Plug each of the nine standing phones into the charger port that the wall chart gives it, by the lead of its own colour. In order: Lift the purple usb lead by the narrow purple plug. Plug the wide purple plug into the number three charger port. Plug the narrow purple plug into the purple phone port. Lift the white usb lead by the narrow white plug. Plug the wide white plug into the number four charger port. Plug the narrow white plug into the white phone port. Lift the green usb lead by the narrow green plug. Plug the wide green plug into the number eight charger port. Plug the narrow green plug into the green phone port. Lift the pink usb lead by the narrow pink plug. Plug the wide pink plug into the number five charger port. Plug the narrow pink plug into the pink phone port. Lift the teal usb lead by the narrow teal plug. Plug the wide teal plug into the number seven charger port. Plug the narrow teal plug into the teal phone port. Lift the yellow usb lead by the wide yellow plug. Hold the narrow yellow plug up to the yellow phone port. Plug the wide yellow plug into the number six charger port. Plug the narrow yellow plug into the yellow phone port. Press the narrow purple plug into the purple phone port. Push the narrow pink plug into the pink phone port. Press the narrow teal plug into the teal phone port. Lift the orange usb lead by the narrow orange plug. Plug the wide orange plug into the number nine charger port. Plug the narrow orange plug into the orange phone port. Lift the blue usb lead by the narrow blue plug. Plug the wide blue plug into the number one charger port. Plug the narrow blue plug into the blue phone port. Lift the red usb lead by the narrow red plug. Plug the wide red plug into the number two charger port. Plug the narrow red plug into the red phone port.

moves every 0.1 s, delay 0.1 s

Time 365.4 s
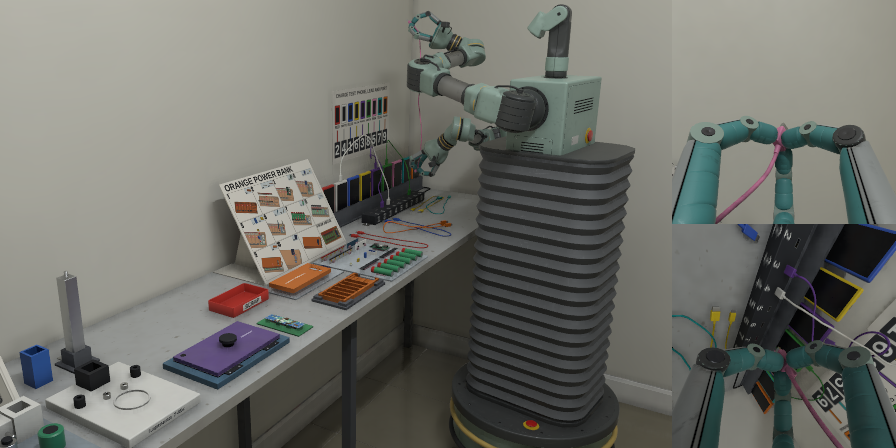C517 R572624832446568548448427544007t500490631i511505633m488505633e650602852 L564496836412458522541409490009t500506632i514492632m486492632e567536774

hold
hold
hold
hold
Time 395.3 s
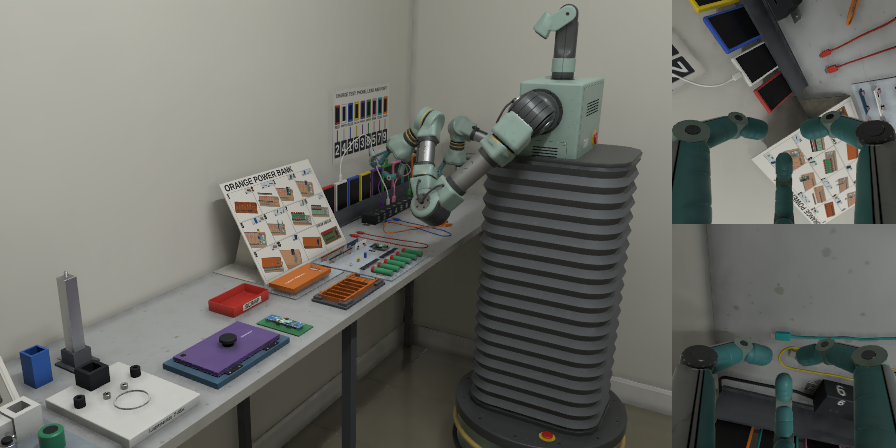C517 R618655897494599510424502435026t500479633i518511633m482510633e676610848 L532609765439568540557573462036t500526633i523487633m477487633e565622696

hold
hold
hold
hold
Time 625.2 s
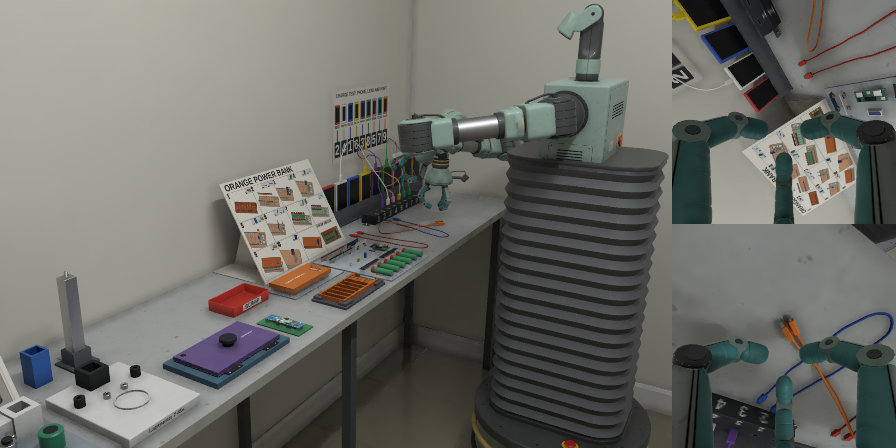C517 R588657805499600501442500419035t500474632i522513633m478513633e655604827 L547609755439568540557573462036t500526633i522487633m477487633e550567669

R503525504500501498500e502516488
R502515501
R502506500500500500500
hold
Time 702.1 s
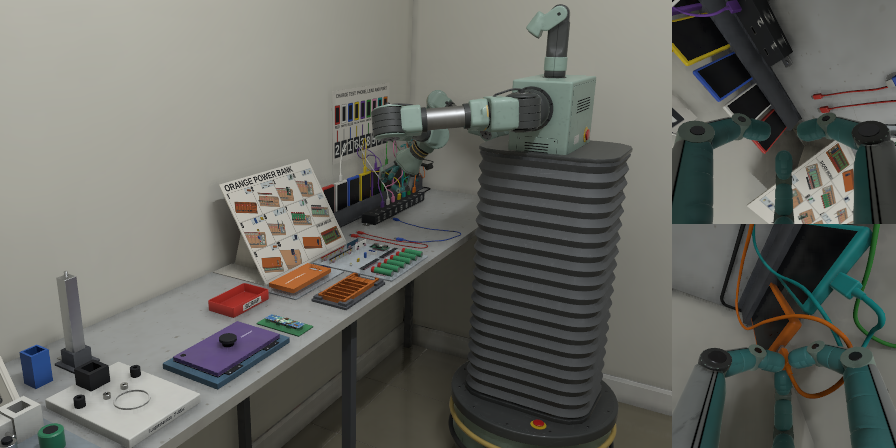C517 R585625932471591531421459546007t500492631i512507633m489506633e649592865 L542624779445574538561567458030t500523632i520488633m480488632e535563702

hold
R501507499
R502508499
R502508498
hold
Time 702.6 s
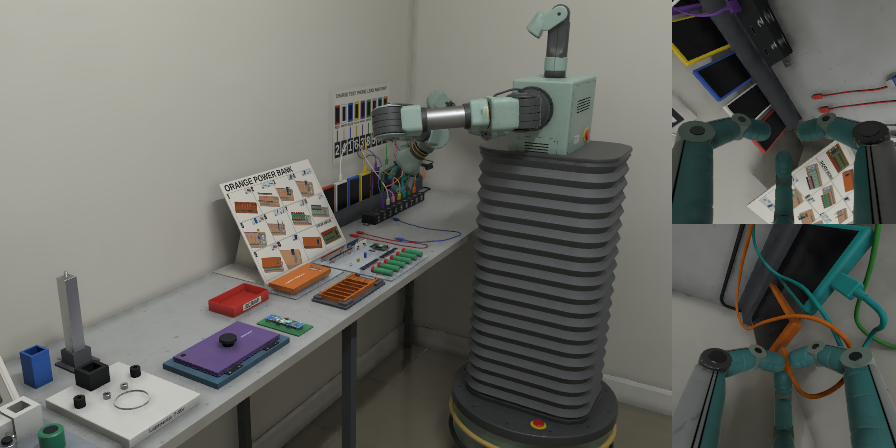C517 R585625932471590531421459546007t500492631i512507633m489506633e649592865 L542624779445574538561567458030t500523632i520488633m480488632e535563702

hold
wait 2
R502511498
R502515498
hold
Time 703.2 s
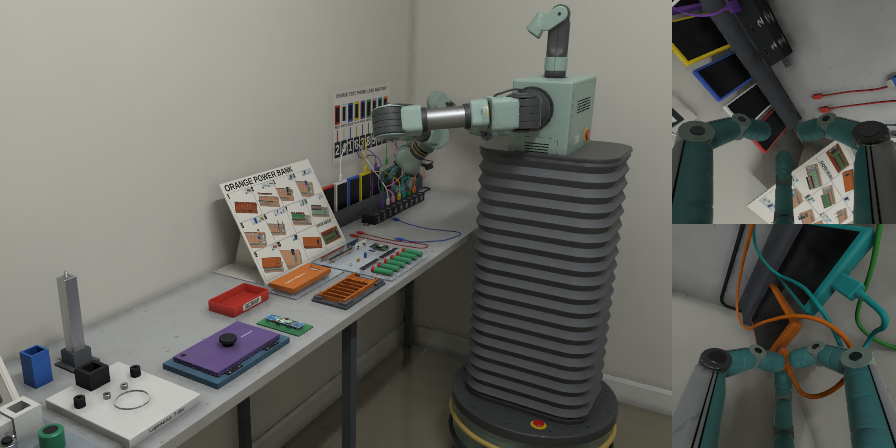C517 R585626932471590531421459546007t500492631i512507633m489506633e650592865 L542624779445574538561567458030t500523632i520488633m480488632e535563702

hold
hold
R502508498
R502504498
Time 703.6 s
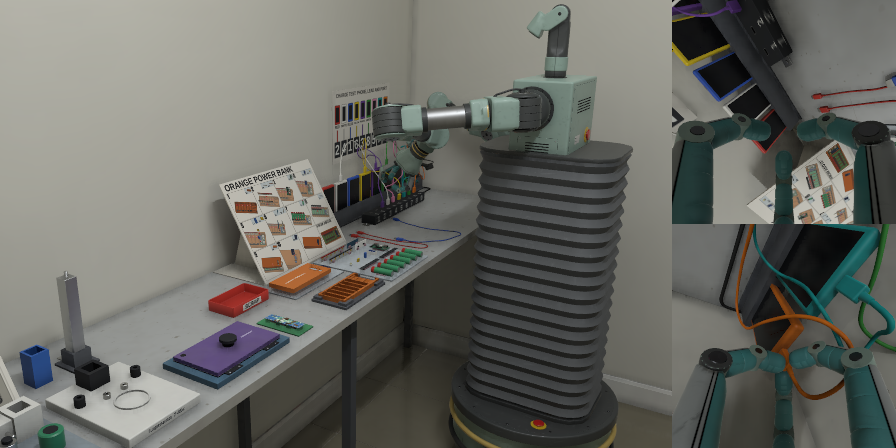C517 R585626932470590531421458546007t500493631i512507633m489506633e650592865 L542624779445574538561567458030t500523632i520488633m480488632e535563702

R501500499
R501497499
R501496498
R502496498
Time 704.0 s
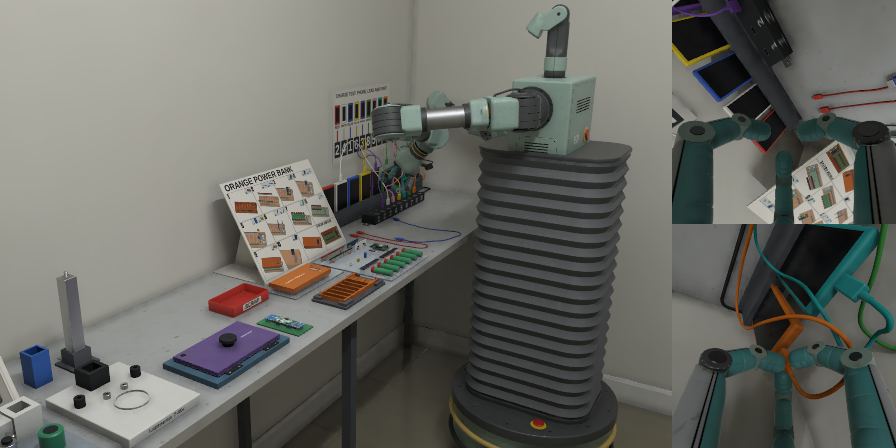C517 R585626932471591530421460546007t500492631i512507633m489506633e649592865 L542625780445574538561567458030t500523632i520488633m480488632e535563702

Ri475486476
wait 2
Ri475486477
Rt500510491i481489483m519490483
Rt500499498i493496494m507497494
Rt500492501i502501499m497503499
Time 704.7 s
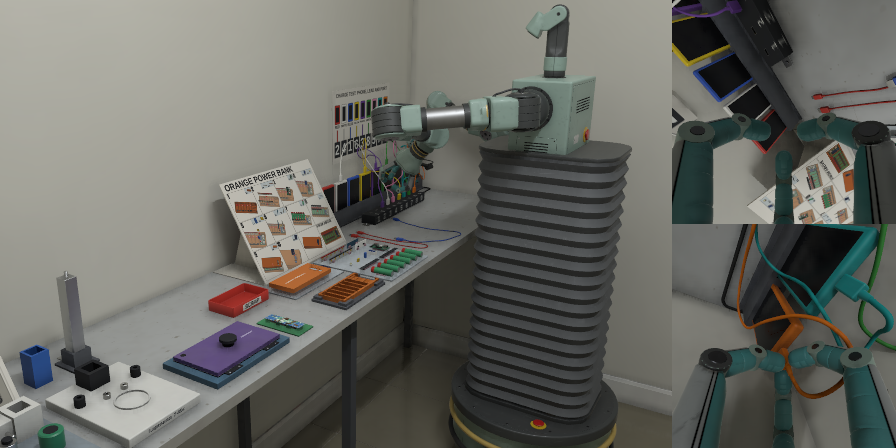C517 R585626932471591530421460546007t500492631i512507633m489505633e649592865 L542624780445574538561567458030t500523632i520488633m480488632e535563702

Rt500491501i503503499m496504499
Rt500491502i504504500m496505500
Rt500496501i503503500
Ri502502500
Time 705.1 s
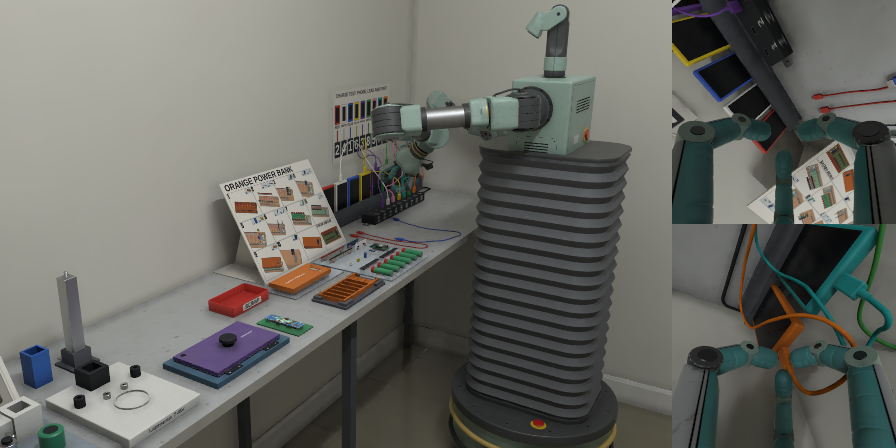C517 R585626932471591530421460546018t500482632i515508632m485509632e649592865 L542624780445574538561567458030t500523632i520488633m480488632e535563702

R501498498t500497500i505504500m496502500
R502492497t500496500i506504500
R506485495
R514479489i504502500
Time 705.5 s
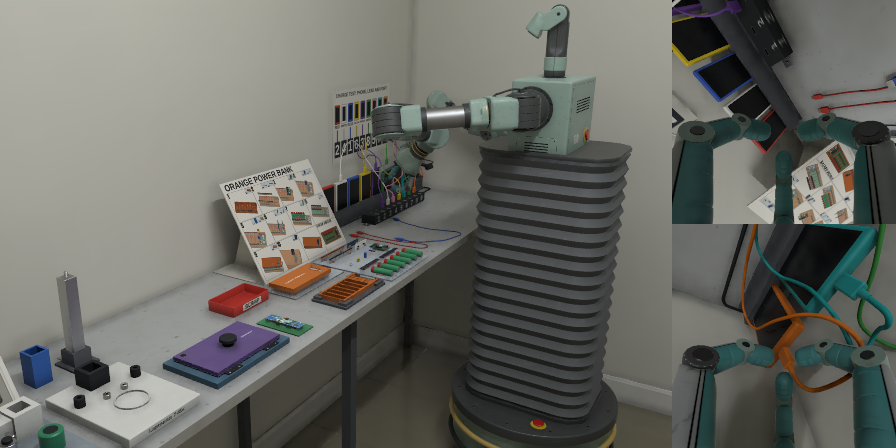C517 R585625932471591530421460546027t500479633i519512632m482511632e650592865 L542624780445574538561567458030t500523632i520488633m480488632e535563702

R522477484
R519483487501500500500i501500501
R512490493i499499501
Ri497498500
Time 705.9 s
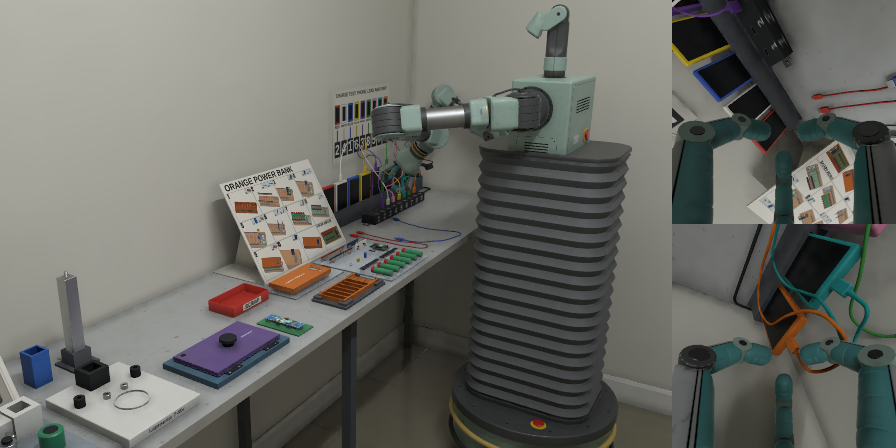C517 R591618928471590531421459545030t500478633i522513633m481511633e654596865 L542624780445574538561567458030t500523632i520488633m480488632e535563702

hold
hold
R497502499501500499500i500499500
R494505501502501499500t500502498i497498498m503498498
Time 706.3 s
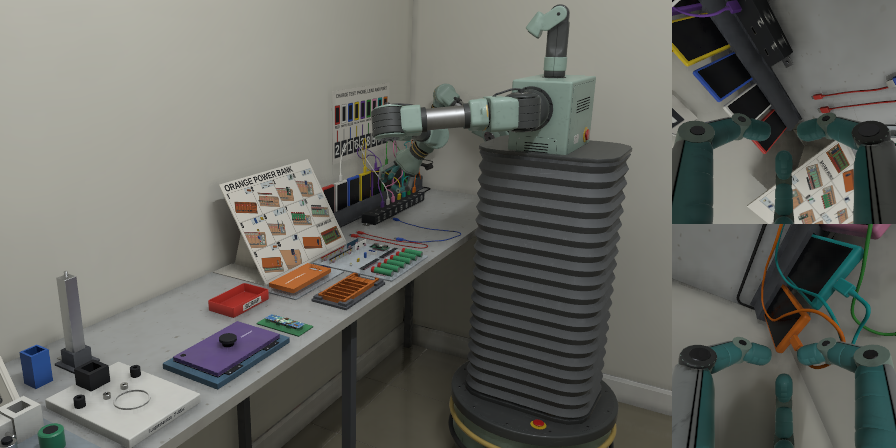C517 R591618928471591531421459546028t500478633i519511632m481511633e653596865 L542624780445574538561567458030t500523632i520488633m480488632e535563702

R492508502503501499500t500505497i493496496m507496496
R492507502503501499500t500499500i499500500m500500501
R495505501503500499500t500502500i497499499m502499499
Rt500498502i503502502m497502502
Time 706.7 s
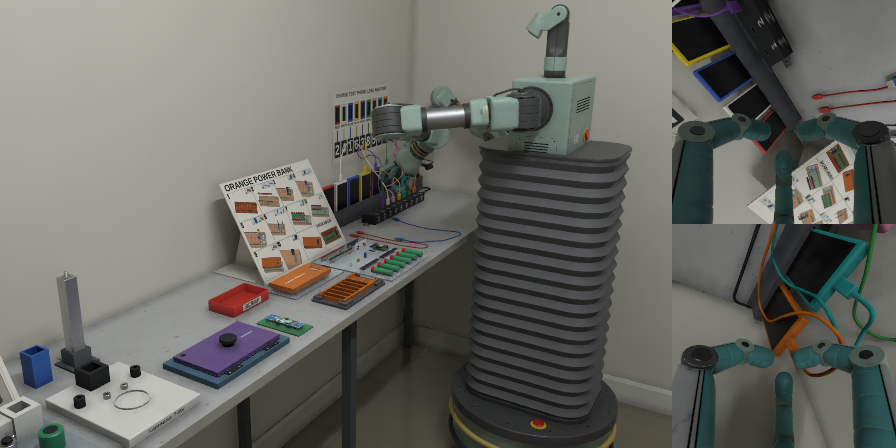C517 R588621929473590534421459545022t500480631i516509631m484509631e652595865 L542624780445574538561567458030t500523632i520488633m480488632e535563702

Ri502501502
R501499498
hold
hold
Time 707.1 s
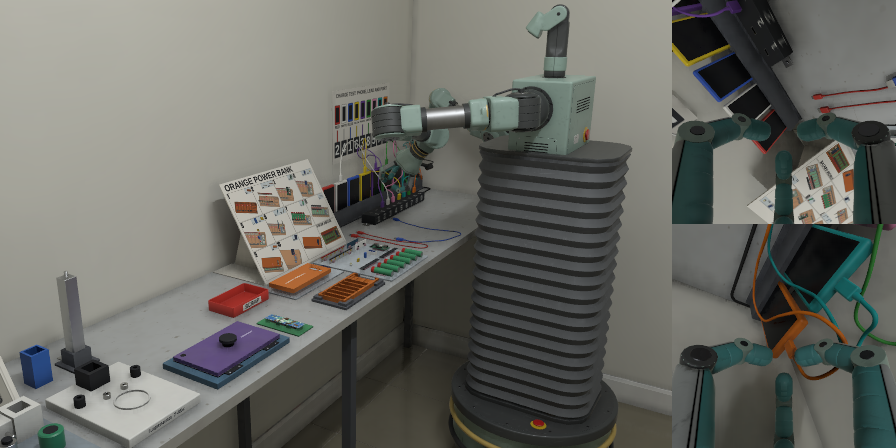C517 R588622929473590535420459544025t500479633i518510633m482510632e652596864 L542624780445574538561567458030t500523632i520488633m480488632e535563702

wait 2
R496500502499500499500t500501500i499500500
R492501505
R489502507499500499500
R490502507499500499500
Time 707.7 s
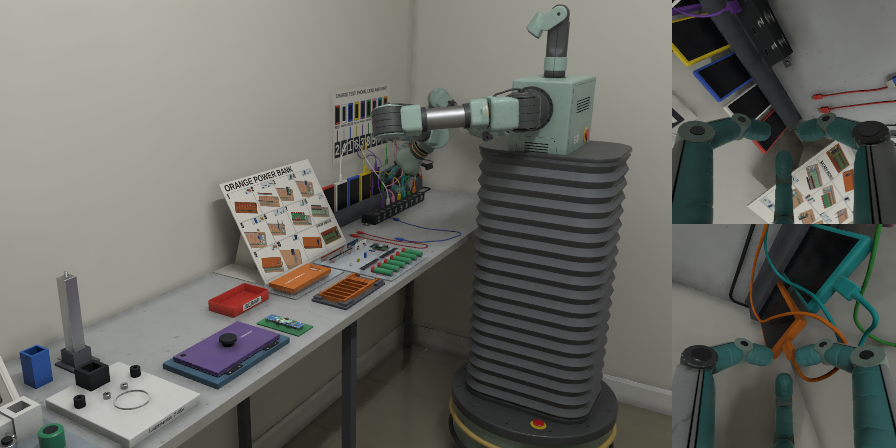C517 R586622931474590534420460545024t500480633i517510633m482510632e649592865 L542624780445574538561567458030t500523632i520488633m480488632e535563702

R493501505
Ri501500500
hold
Rt500504500i497498500m503498500
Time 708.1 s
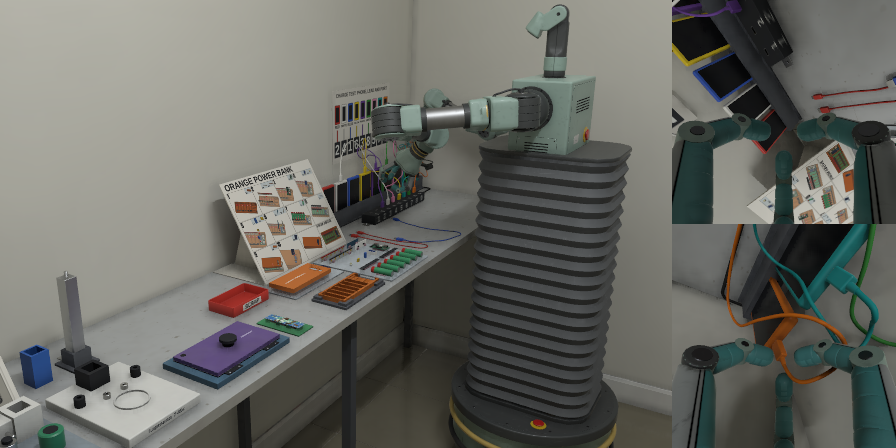C517 R583623933475591533420461545024t500480633i517510633m482510632e647589865 L542624780445574538561567458030t500523632i520488633m480488632e535563702

Rt500505500i496498500m504498500
Ri496498500
Rt500504500i496498500m504498500
Rt500504500i496497500m504498500
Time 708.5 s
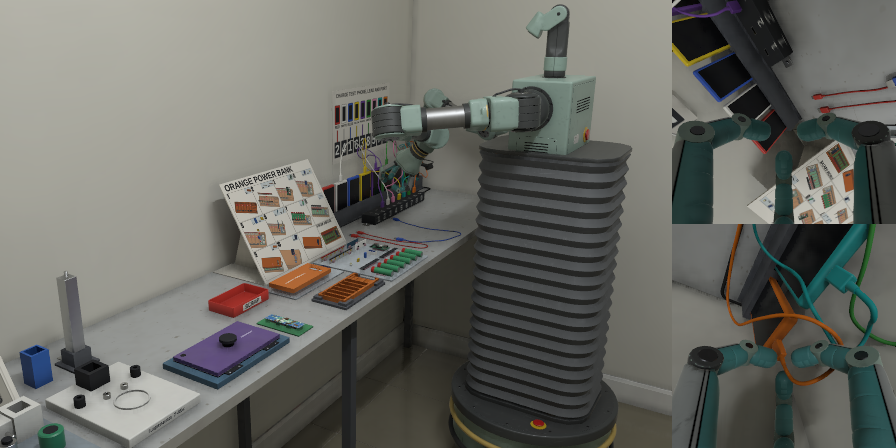C517 R583623933475591533420461545016t500484633i513508632m486508632e647589865 L542624780445574538561567458030t500523632i520488633m480488632e535563702

Rt500504500i496498500m504498500
Rt500504500i496497500m504498500
Rt500499500i496498500m504497500
Ri496498500m504497500
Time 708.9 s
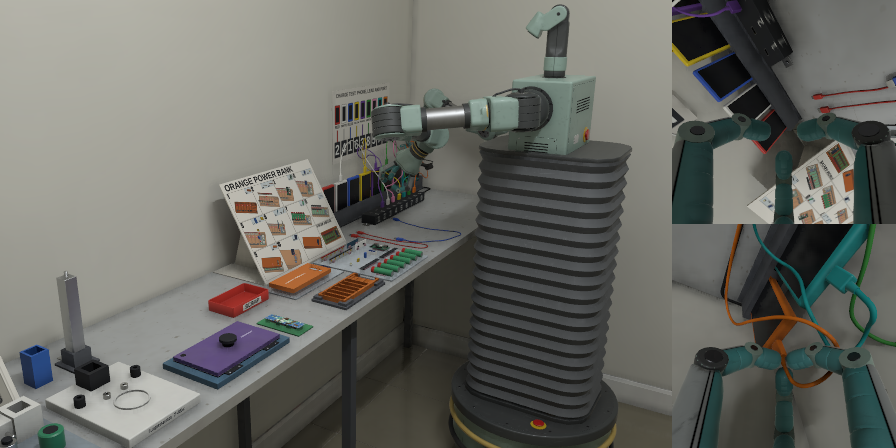C517 R583623933475591533420461545006t500489633i509505633m490506632e647589865 L542624780445574538561567458030t500523632i520488633m480488632e535563702

Ri495498500m504497500
Ri499500500m505497500
Rt500501500i498500499m501499499
Rt500504498i494498496m506497496
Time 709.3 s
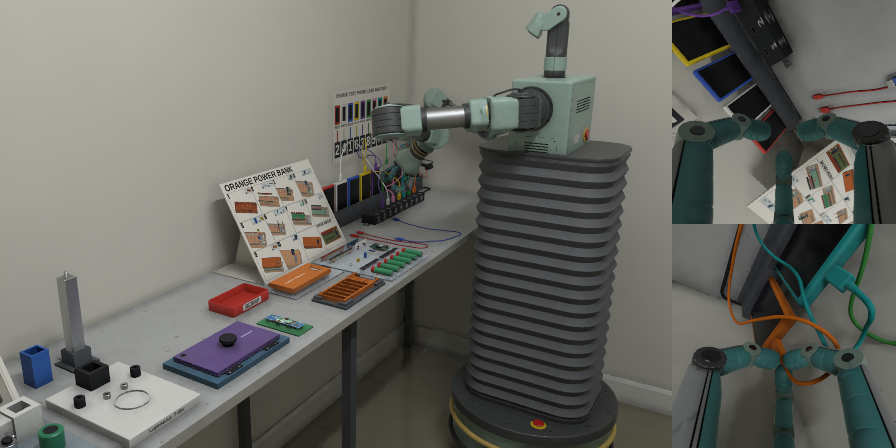C517 R583623933475591534420461545005t500487633i508503634m492504634e647589865 L542624780445574538561567458030t500523632i520488633m480488632e535563702

Rt500507496i489495492m509495492
Rt500508495i487494490m511494491
Rt500505497i490496493m509496494
Rt500503498i493498495m506497496
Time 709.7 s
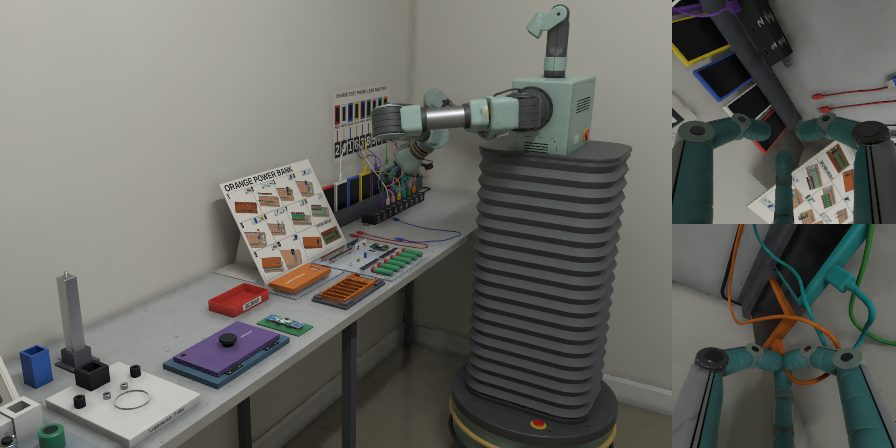C517 R583623933475591533420461545001t500489631i507502632m493503632e647589865 L542624780445574538561567458030t500523632i520488633m480488632e535563702

Rt500504498i492497495m507497496
Rt500503498i493498495m506497496
Rt500502499i494498497m505498497
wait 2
R502499499
R502500500
R502502500
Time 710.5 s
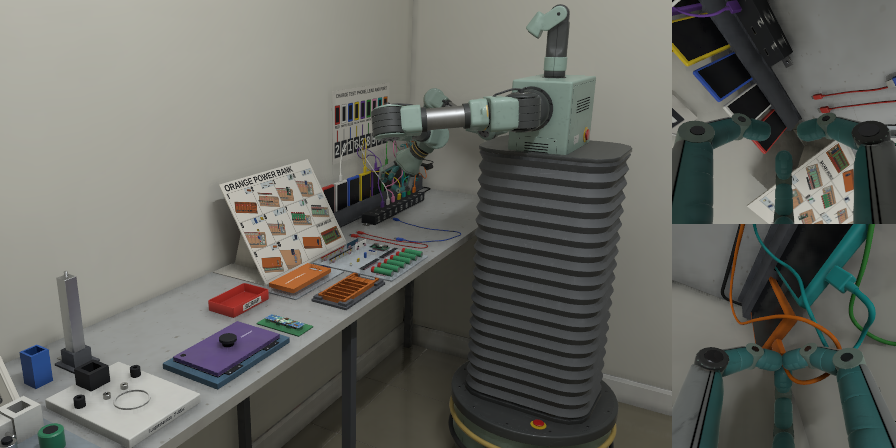C517 R584623933475591533420461545002t500489632i507502633m492504632e647589865 L542624780445574538561567458030t500523632i520488633m480488632e535563702

R502504500
R502507499
R502509499
R503511499
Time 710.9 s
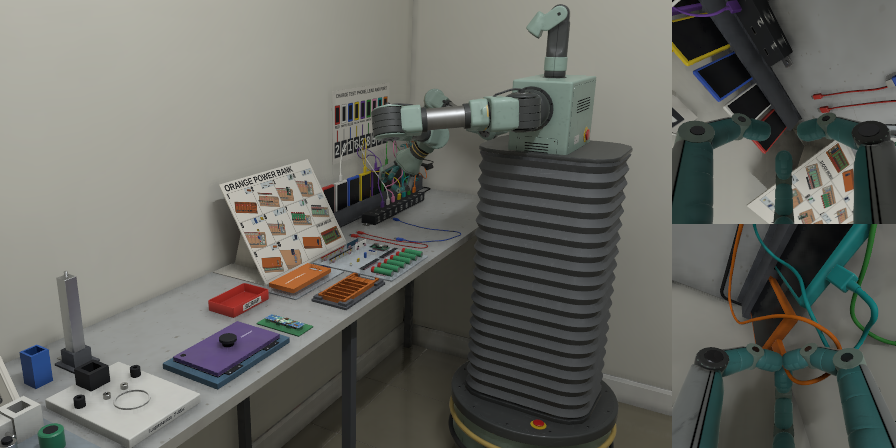C517 R584624933474591534420460545002t500490631i507503632m492504632e647589865 L542624779445574538561567458030t500523632i520488633m480488632e535563702

R503513499t500503499i493497495m507497496
R503514499
R502515499t500503499i492496495m508495496
R502514500t500503499i491495495m508494495
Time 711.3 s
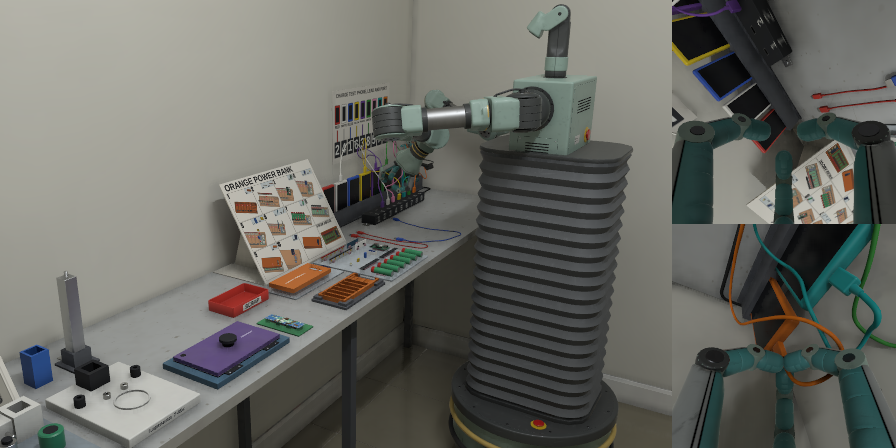C517 R584624933474590534420460545002t500491630i507504631m492505631e647590865 L542624779445574538561567458030t500523632i520488633m480488632e535563702

Rt500504499i490494495m509494495
Ri490494494
Rt500505498i489493493m510493494
hold
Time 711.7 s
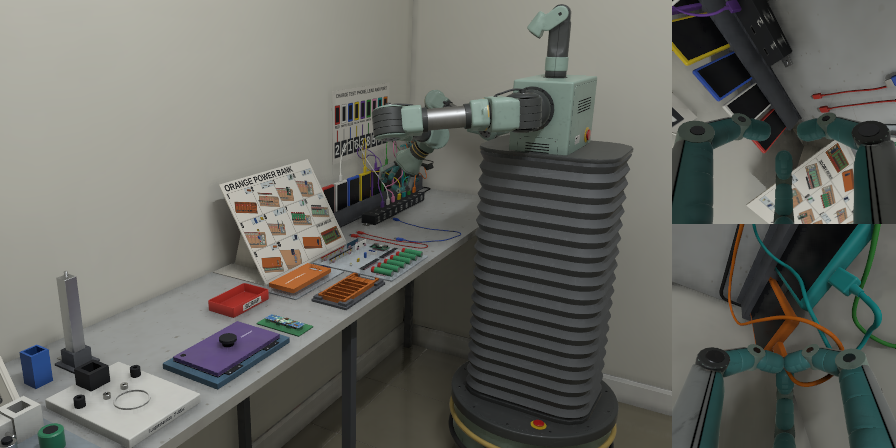C517 R584624933474590534420460545001t500491629i507505631m493506631e647590865 L542624779445574538561567458030t500523632i520488633m480488632e535563702

hold
R503509500
R503504500
R502501500
R502500500500501499500
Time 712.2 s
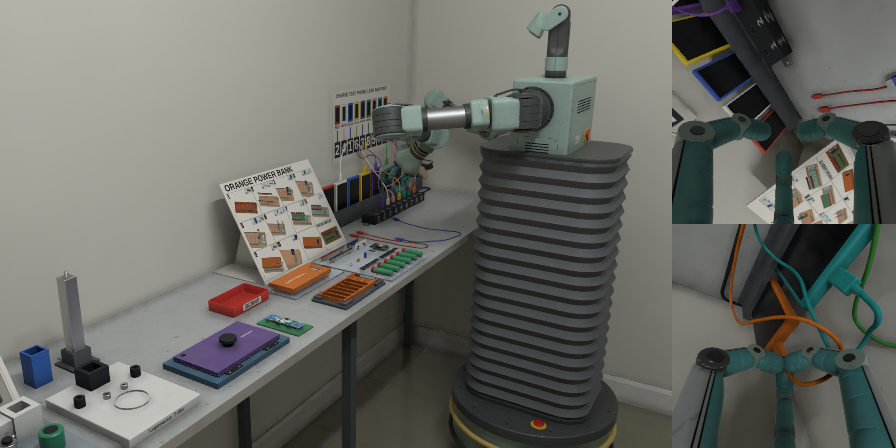C517 R584624933474591534420461545001t500491630i507504632m492505631e647589865 L542624779445574538561567458030t500523632i520488633m480488632e535563702

R502500499t500502499i493496495m506496496
Rt500496501i502502499m498501499
Rt500492502i508505501m492504501
Rt500491502i510506501m492505501
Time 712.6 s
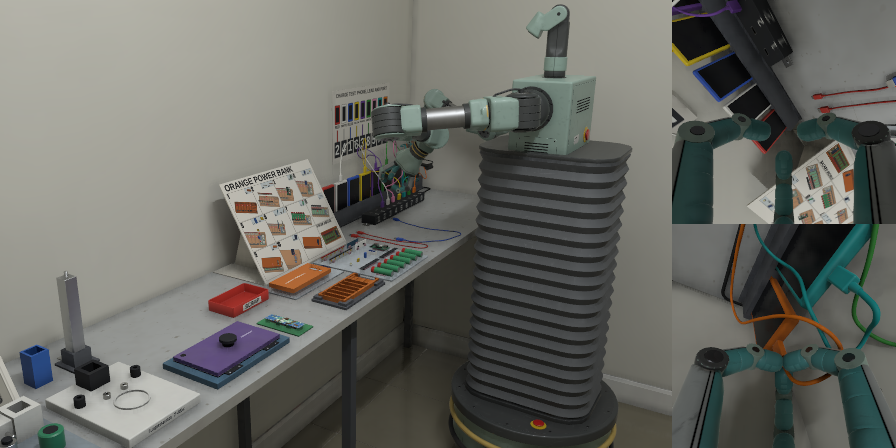C517 R584624933475591534420461546006t500488631i508505631m490506631e647590865 L542624780445574538561567458030t500523632i520488633m480488632e535563702

R502500499t500491503i510506502m492505502
Rt500497501i509505502m496502501
Ri508504503m499501501
R501497498t500498499i509504501m497501500
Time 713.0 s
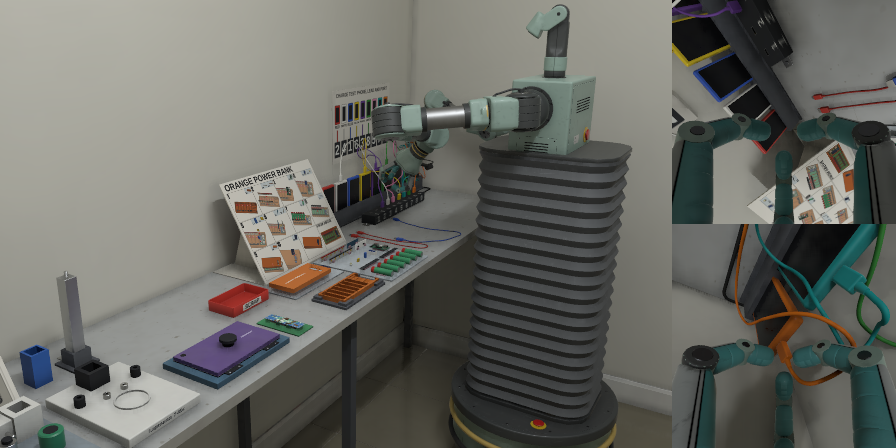C517 R584625933475591534420461546023t500481633i518510632m483510633e647590865 L542624780445574538561567458030t500523632i520488633m480488632e535563702

R503493496501499501500i507504501m498501500
R505489494501499502500
R510486491t500499500i502502500
R514486488501500501500i501500500
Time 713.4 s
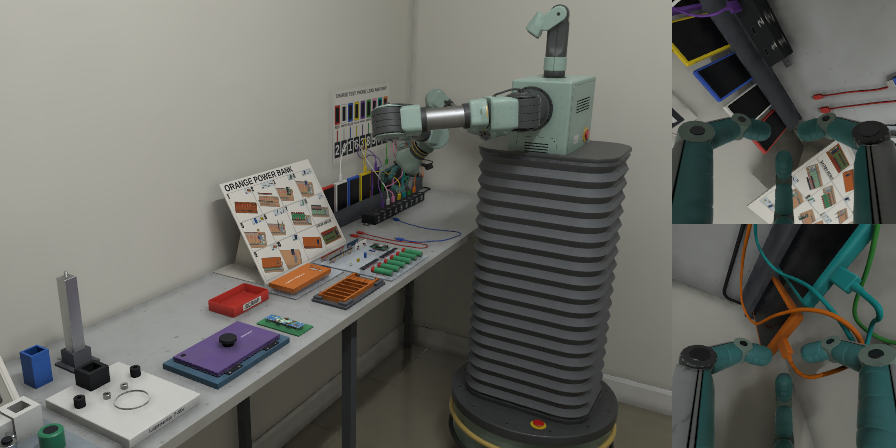C517 R585622932474590534420459545031t500479632i524514633m481511633e649592865 L542624780445574538561567458030t500523632i520488633m480488632e535563702

R517490486i499499500
R516494486i498499500
R511497490i497498500
Ri496498500
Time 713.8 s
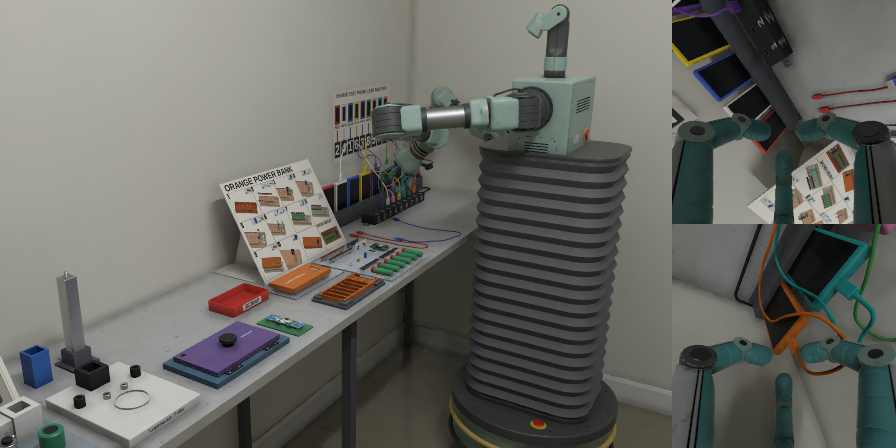C517 R590620928473590535420459544030t500478632i522513633m481511633e653597864 L542624780445574538561567458030t500523632i520488633m480488632e535563702

hold
hold
hold
R502494498t500499500
R504489496t500502499i496498498m504498498
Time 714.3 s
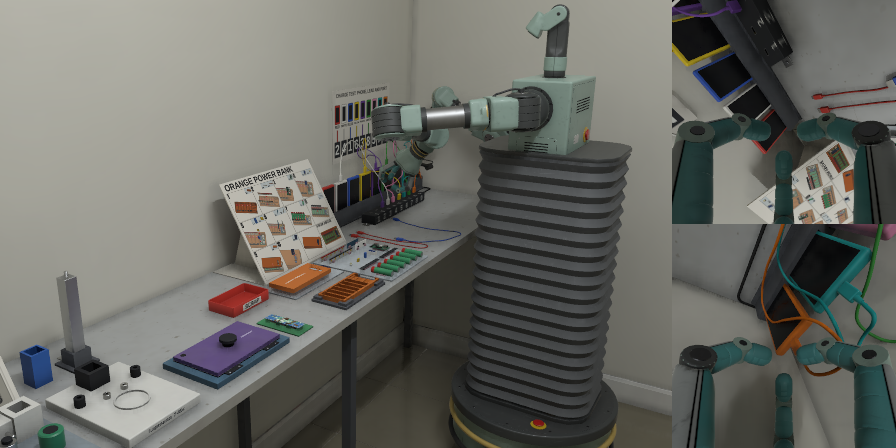C517 R591620928473590535420459544028t500478632i519511633m481511633e654598864 L542624780445574538561567458030t500523632i520488633m480488632e535563702

R512480491t500501500i499499500m501500500
R521474483m500501500
R528477470500500501500i501501501m498501501
R528485457501500504500i501501500e519528491
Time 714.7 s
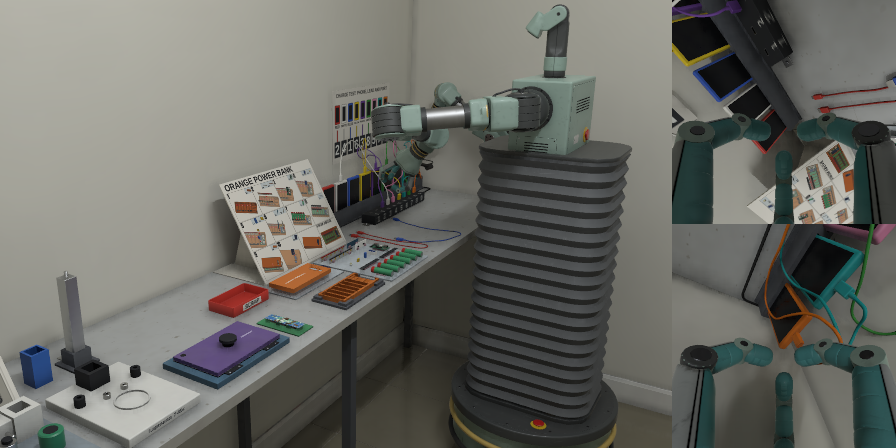C517 R595613924473590535420459544025t500479632i518510633m483511632e656600864 L542624780445574538561567458030t500523632i520488633m480488632e535563702

R517495443501500507500m499500500e532529493
R503501433502499509500e537526496
R490506427501499511500
R483510425501498512500
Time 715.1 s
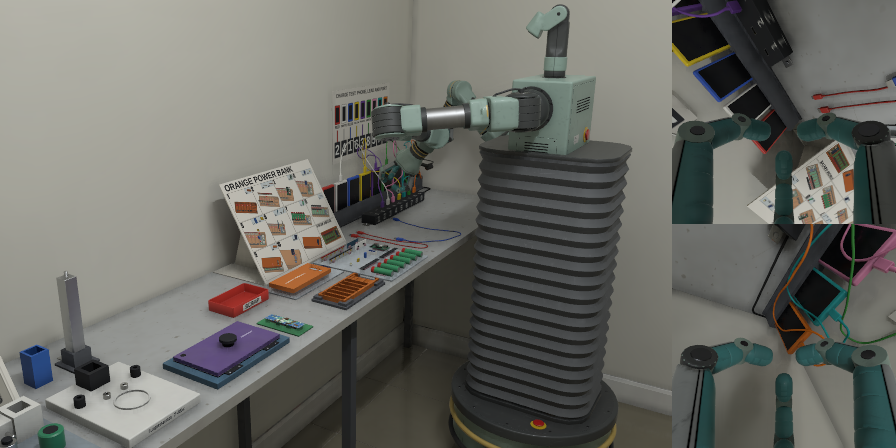C517 R599611905465586538424451543026t500479632i518511633m481511633e667610861 L542624780445574538561567458030t500523632i520488633m480488632e535563702

R478511425501498513500e499534469
R476512426501498513500e492536462
R476512427501499514500e489536457
R477513430501499513500e490534456
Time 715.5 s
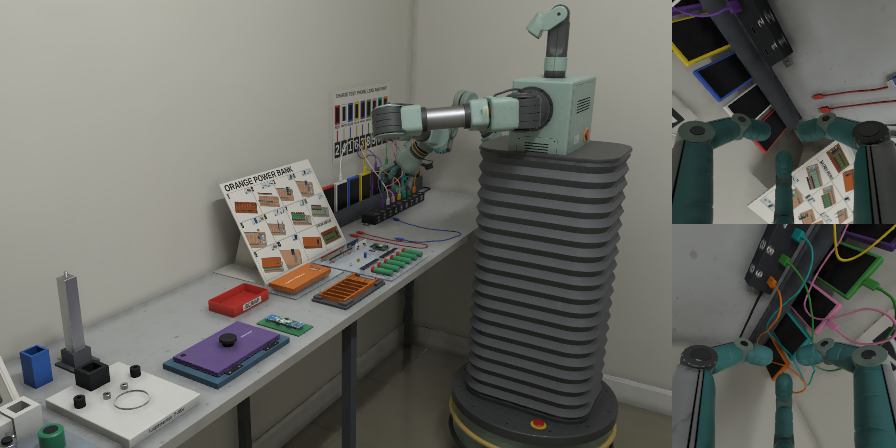C517 R591615880452579539432439540026t500479632i519511633m481511633e666622849 L542624780445574538561567458030t500523632i520488633m480488632e535563702

R480511441501499511500
R485508455501499509500
R491504474
hold
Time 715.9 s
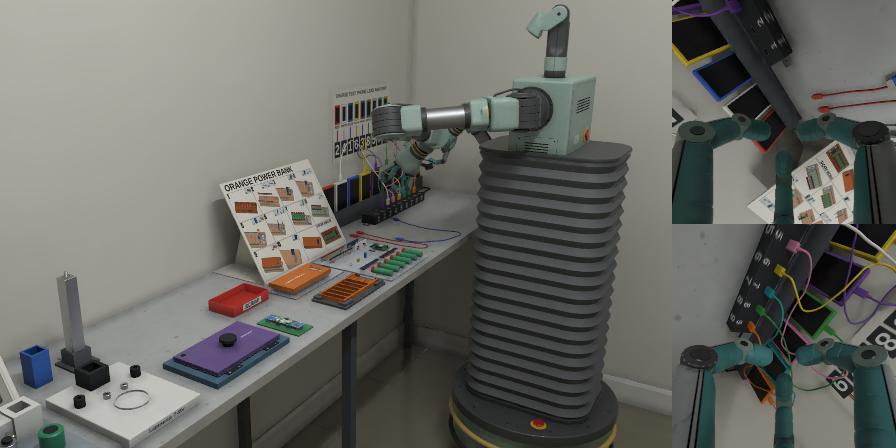C517 R584619860442571539440430539026t500479632i519511633m481511633e664630838 L542624779445574538561567458030t500523632i520488633m480488632e535563702

R500500497
hold
hold
hold
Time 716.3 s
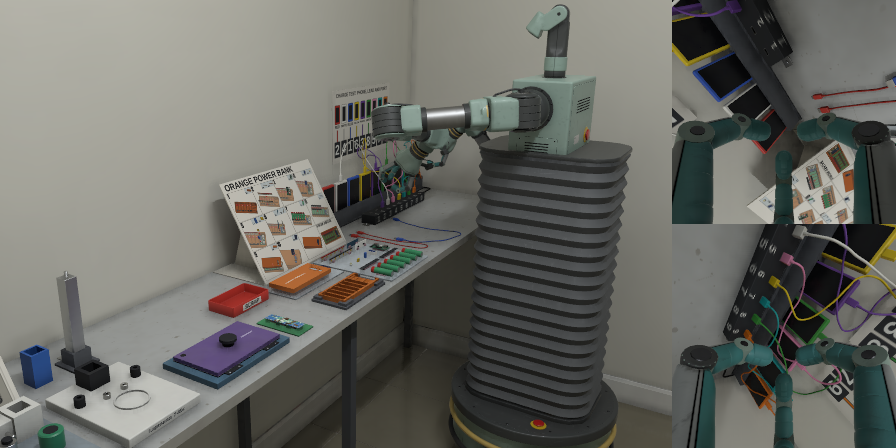C517 R583620859441571539441429539026t500479632i519511633m481511633e664631837 L542624780445574538561567458030t500523632i520488633m480488632e535563702

hold
hold
R501499501
hold
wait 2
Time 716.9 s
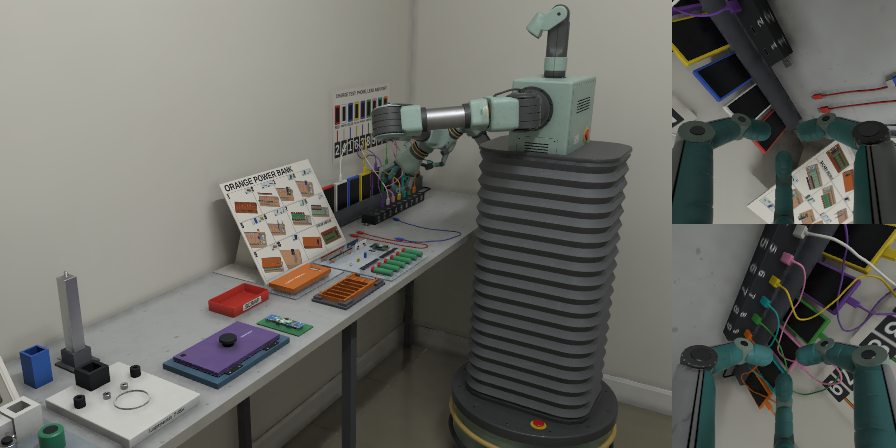C517 R583620859441571539441429539026t500479632i519511633m481511633e664631838 L542624780445574538561567458030t500523632i520488633m480488632e535563702

B500501500
B497509501
B491523503
B486537504
B483545505
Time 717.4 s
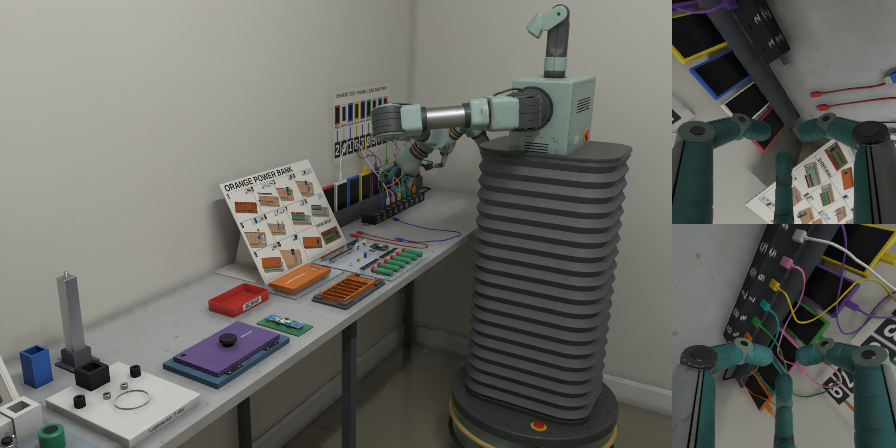C517 R581621854441571538441429539026t500479632i519511633m481511633e661631828 L540624775444574537561567457030t500523632i520488633m480488632e533563692

B483545505
B487536504
B493520502
hold
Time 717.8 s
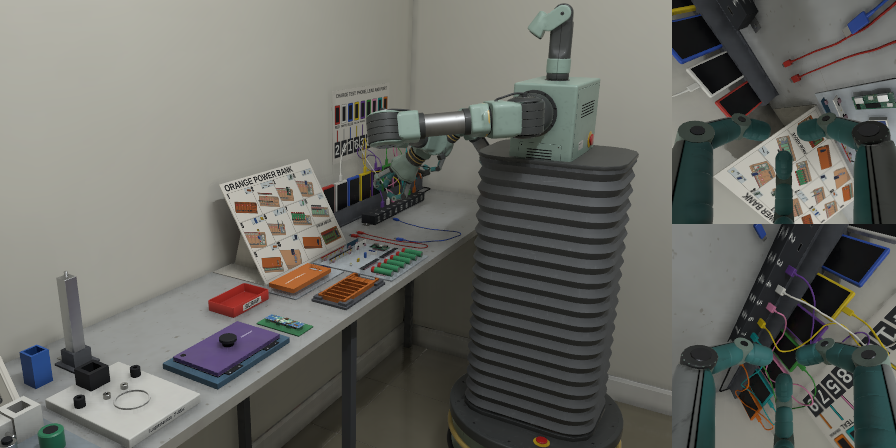C517 R574619831440570539440429537026t500479632i519511633m481511633e657631813 L534624751444574538562567459030t500523632i520488633m480488632e529563676

hold
hold
hold
hold
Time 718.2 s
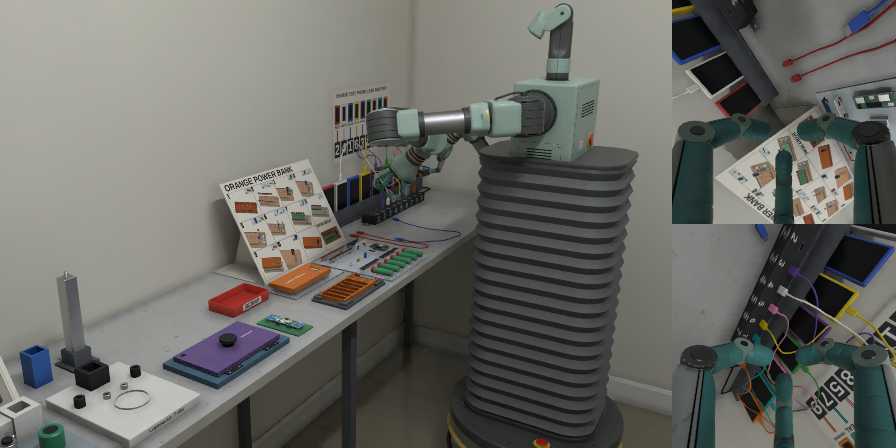C517 R576621836440571538440429538026t500479632i519511633m481511633e657631814 L535624755444574537562567458030t500523632i520488633m480488632e529563676

hold
hold
hold
hold
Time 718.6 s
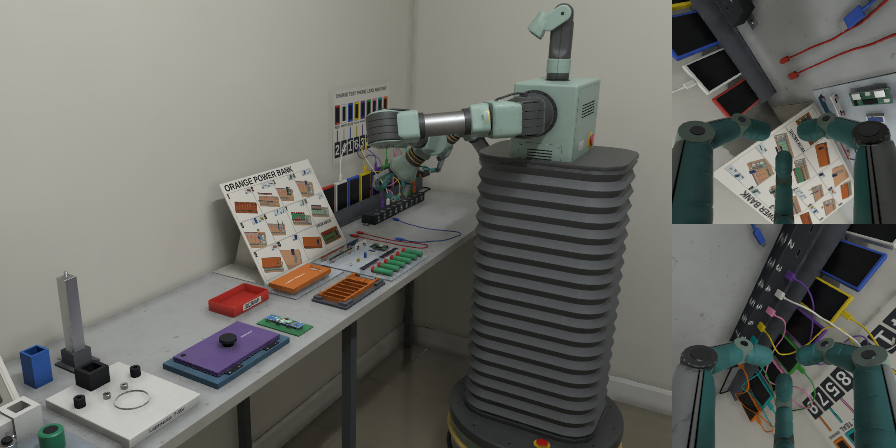C517 R575620833440571538440429537026t500479632i519511633m481511633e656631813 L535624753444574537562567459030t500523632i520488633m480488632e529563676

hold
hold
hold
Rt500499501i501500501m500500501
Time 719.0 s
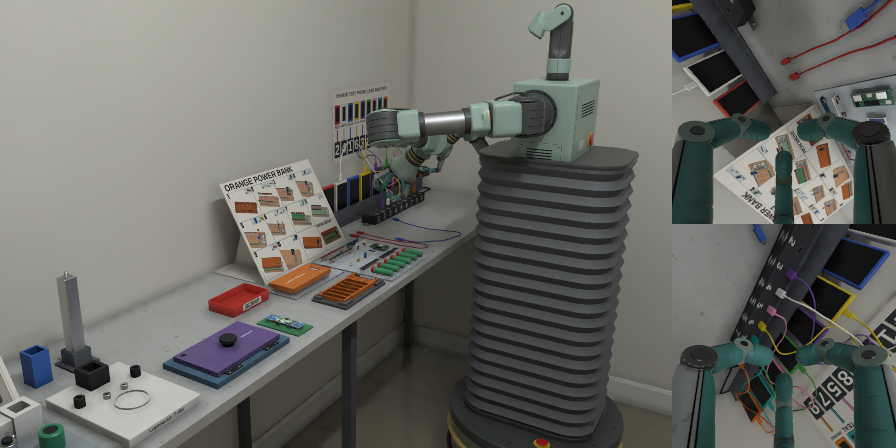C517 R575620834440571538440429538026t500479632i519511633m481511633e657631813 L535624753444574537562567459030t500523632i520488633m480488632e529563676

Rt500491507i507504507m493504507
Rt500474514i524514515m476514515
Rt500453515i541524515m459524515
Rt500452508i541524508m459524508
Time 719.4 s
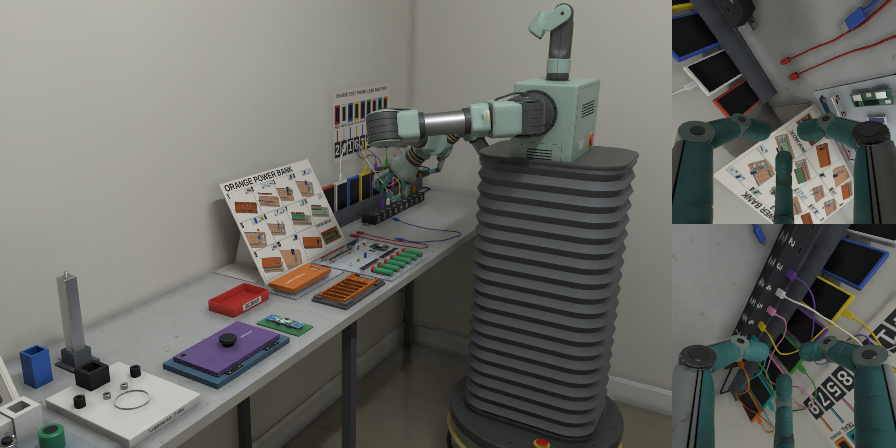C517 R575620834440571538440429538057t500464643i532518644m469518644e657631813 L535624753444574537562567459030t500523632i520488633m480488632e529563676

Ri532518500m468519500
Rt500481497m483509497
Rt500492498m492504498
Rt500495499
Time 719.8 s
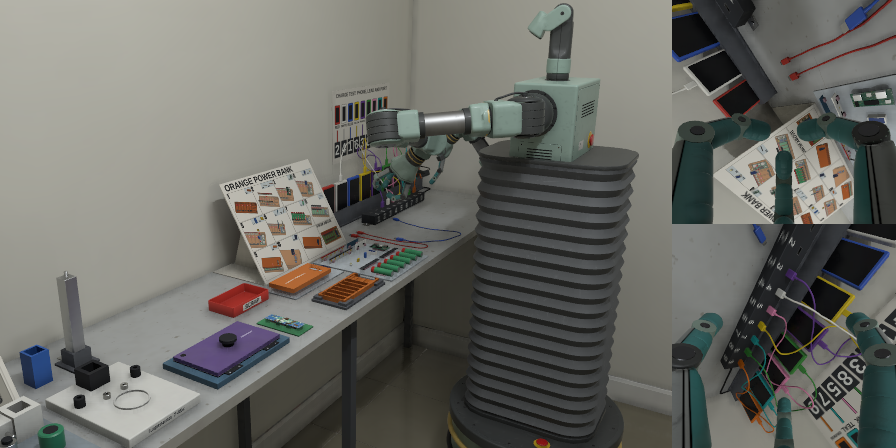C517 R575620833440571538440429538142t500420647i569540648m431540647e657631813 L535624753444574537562567459030t500523632i520488633m480488632e529563676

Rt500499499i501501499
R501498499501499499500t500507500i496498499m504498499 Lt500503500i503499499m497499500
R500499498505495496500t500513500i490495500m510494500 L500498499
R499500497510489492500t500512500i490494500 L499497498i502499500
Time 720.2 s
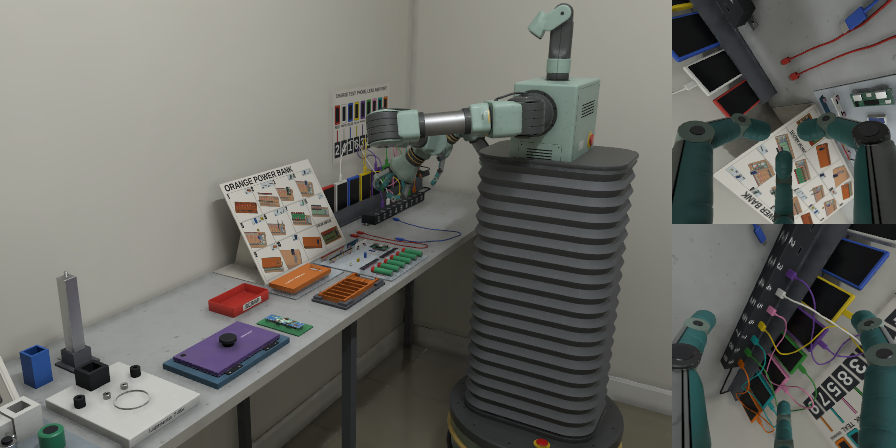C517 R575620833441571538440429537141t500422647i568539647m432539647e656630814 L535624753444574537562567459032t500524632i521488633m479488632e529563676

R497501495517481487500t500509500i491495500m510495500 L498495497
R497501493522474483500t500506500i491495500m509495500 L497494497501500501500
R496501492525471481500t500505500i491495500m509495500 L496493496
R496502492525470480500t500505500i491495500m509495500 L496494496
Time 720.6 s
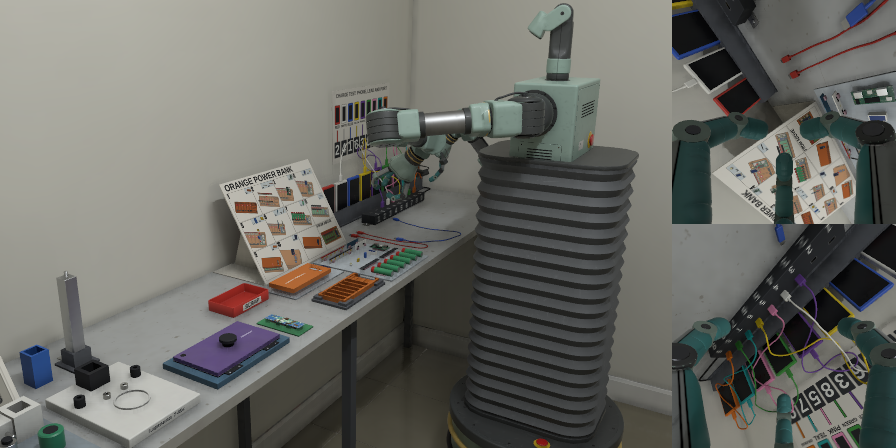C517 R574621832443572539423436506114t500434647i556533647m444532647e657626820 L534623752444574537561567459035t500526632i522487633m477487632e529562674

R496503492525469480500t500506500i491495500m509495500 L496493496
R496503492525469479500t500507500i491495500m509495500 L496493496500500501500
R496504492524469479500t500508500i491494500m509494500 L495493496
R496504491524469479500t500508500i490494500m510494500 L495493496501500501500
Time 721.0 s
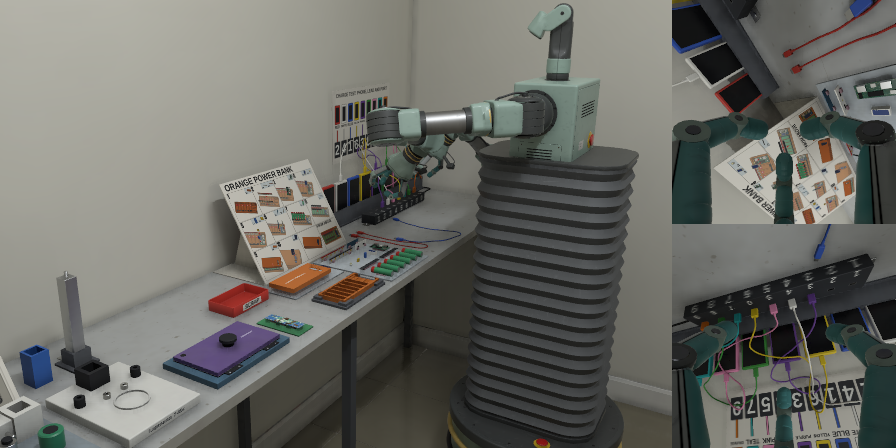C517 R572622829447574541417463459093t500441647i546527647m454527647e655620827 L532621751443573537561568459035t500526632i522487633m477487632e529561671

R496504492523469478500t500508500i490494500m510494500 L495493496501500501500
R495505491523469478500t500508500i490494500m510494500 L495492496
R495505492522469478500t500508500i489494500m511494500 L495492496501500501500
R495506491522468478500t500511500i489494500m511494500 L495492495
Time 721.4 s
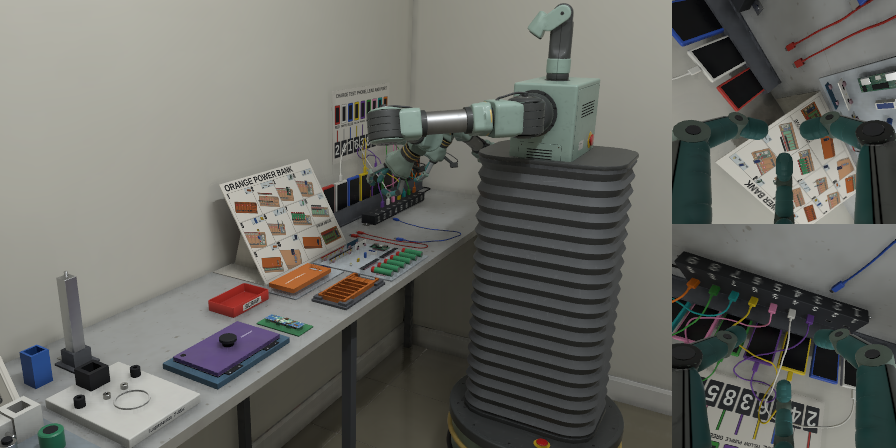C517 R570625826451576543434500425070t500451647i535520647m465520647e652614831 L530619750443572538560569460035t500526632i522487633m477487632e530560668

R496506491521468478500t500512500i489494500m511494500 L495492495501500501500
R495507491521467478500t500512500i488493500m511493500 L495492495
R495507490520467478500t500513499i494497499m506497499 L494492495500500501500
R495508490520467477500t500513499i494497499m506497499 L493491495500500502500
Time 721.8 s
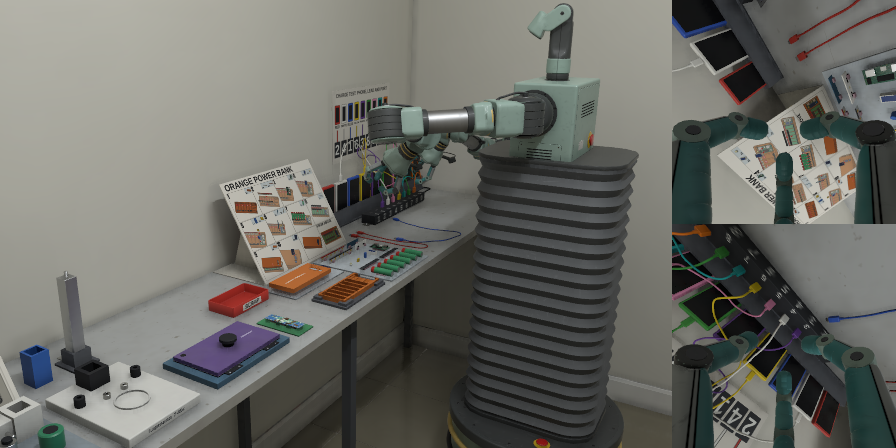C517 R568627824455577544472535411041t500465647i522513647m478513647e648608834 L527617748442572539560570461035t500526632i522487633m477487632e530559665

R494510489520468477500t500513500m504498500 L492490494501500502500
R494513489519467477500t500501500i496497499m504498499e485493497 L491488493
R492517487519467477500t500504498i490494496m510494496 L489486491501500502500
R491523484517469478500t500502499i499499499m502499499 L487484491501500502500
